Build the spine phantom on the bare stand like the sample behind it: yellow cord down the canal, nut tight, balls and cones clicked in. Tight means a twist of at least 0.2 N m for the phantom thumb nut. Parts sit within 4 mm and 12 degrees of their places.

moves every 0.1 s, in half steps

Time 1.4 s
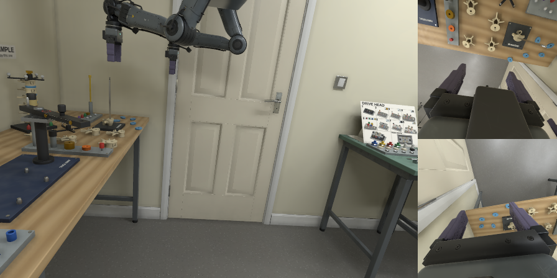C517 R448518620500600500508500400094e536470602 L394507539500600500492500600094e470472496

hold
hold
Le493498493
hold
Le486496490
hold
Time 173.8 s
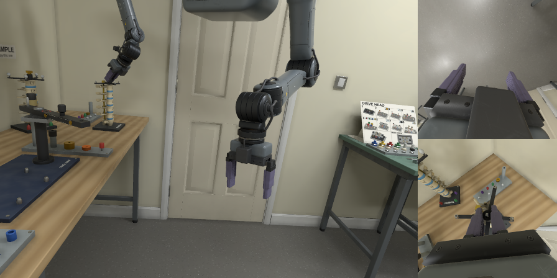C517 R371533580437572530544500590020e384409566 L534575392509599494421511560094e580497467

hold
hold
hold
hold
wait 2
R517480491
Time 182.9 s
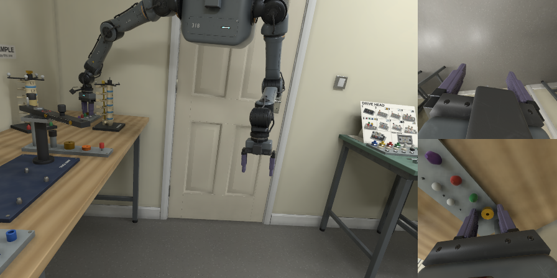C517 R322593624500600500410500544044e371470594 L558595468510599497407511534094e580517553

hold
R500500500500500500460
R500502500500500500460
R500502500500500500460
R500500500500500500460
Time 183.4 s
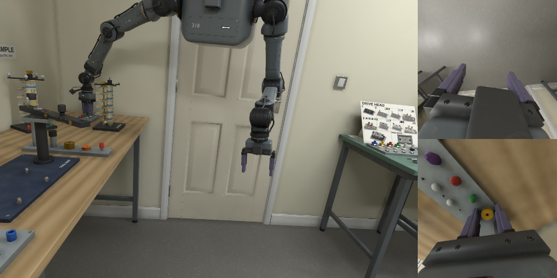C517 R321593624500600500410500544028e371470594 L558595468510599497407511534094e580517553

R500500500500500500472
hold
hold
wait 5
R507476495
R519450491500502500500
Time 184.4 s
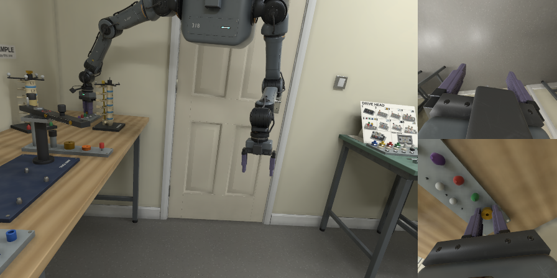C517 R322590623500600500410500544025e369467594 L558595468510599497407511534094e580517553

R538432482500506500500 L498500498
R555428476500510500500
R567424472500510498500
R567422472500510498500
R565420474500510498500
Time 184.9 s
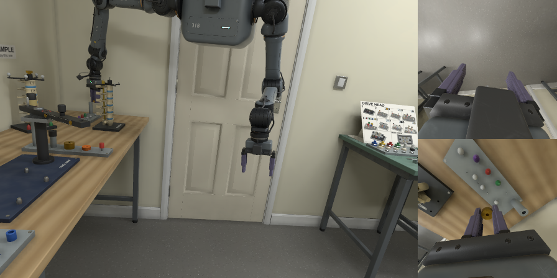C517 R338569617499600500414499551025e363434590 L558595468510599497407511534094e580517553

R565418476500510498500
R564416479500512498500
R562416481500512498500
R560416483498510498500
R560414481498510498500e532410485
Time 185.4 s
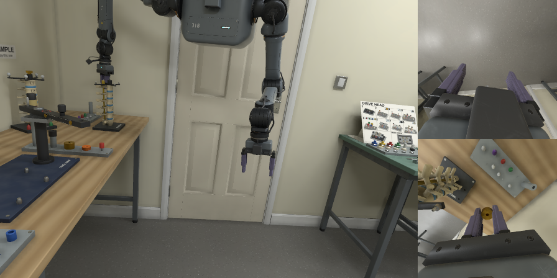C517 R355546611500600500420500560025e367408585 L558595468510599497407511534094e580517553

R558418471500510498500
R556424457500510498500
R552436440500512498500
R548450426500512500500
R543464419500510500500
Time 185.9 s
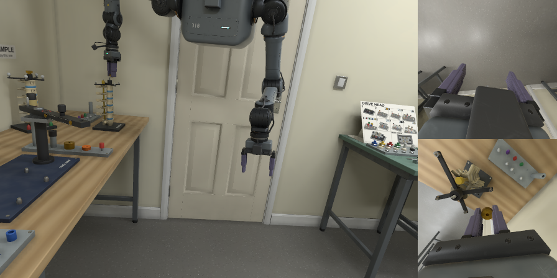C517 R370528596499600500427500568025e378386578 L558595468510599497407511534094e580517553

R536476418500510498500
R526484429500508498500
R516490447498506500500
R510496470
hold
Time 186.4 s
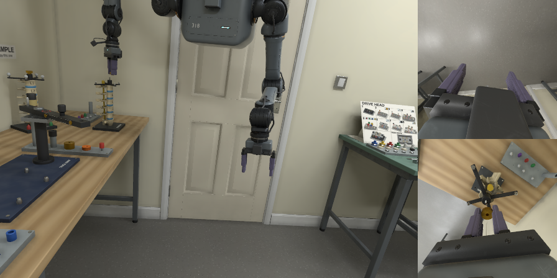C517 R375525582500600500430500572025e382380574 L558595468510599497407511534094e580517553

hold
hold
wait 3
R491502491
R482504485
R486508488
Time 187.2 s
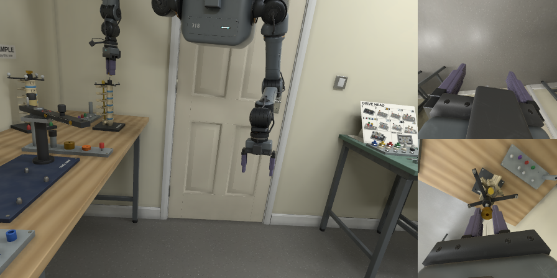C517 R373526580500600499430500572025e382381573 L558595468510599497407511534094e580517553

R497510496
R500506500
hold
hold
hold
R500502500
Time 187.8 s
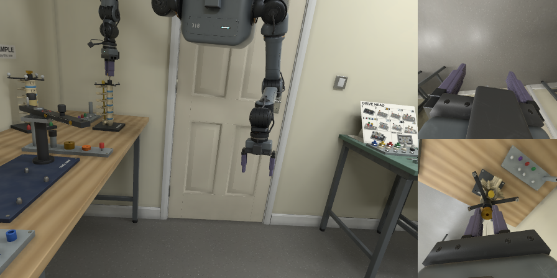C517 R373527579500600499430500572025e381382574 L558595468510599497407511534094e580517553

R500504500
R500510500
R500514500
R502514500
R502512500
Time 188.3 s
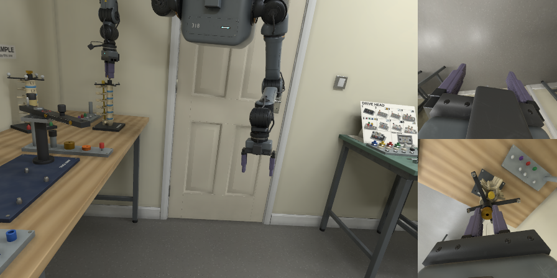C517 R373530579500600499430500572025e378384574 L558595468510599497407511534094e580517553

R500508500
R500504500502508500500
R500504500500544500500
R500504500500584500500
R500504500500602500500
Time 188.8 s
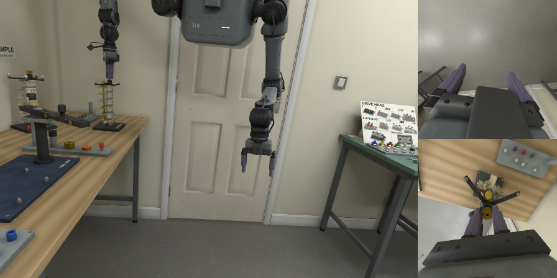C517 R373530579500600500457500590025e378385576 L558595468510599497407511534094e580517553

R500504500500606500500
R500504500500608500500e500504516
R500504500500608500500
R500504500500608498500
R500504500500608498500
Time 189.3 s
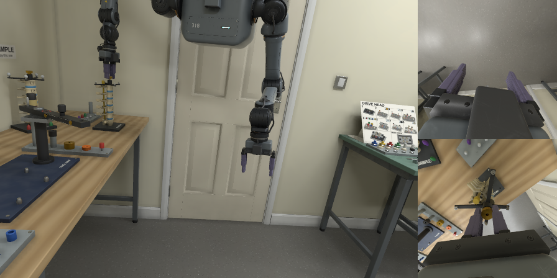C517 R373530579500600500554500584025e380385582 L558595468510599497407511534094e580517553

R500504500500608500500
R500504500500608500500
R500504500500608500500
R500504500500606500500
R500504500500606500500
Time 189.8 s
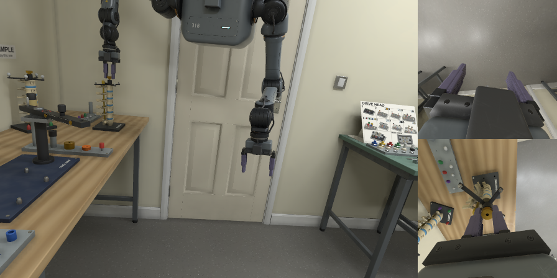C517 R373530579500600500600500499025e381386588 L558595468510599497407511534094e580517553

R500504500500608500500
R500504500500608498500e500506514
R500504500500600498500
R500504500500562500500
R500504500500522500500
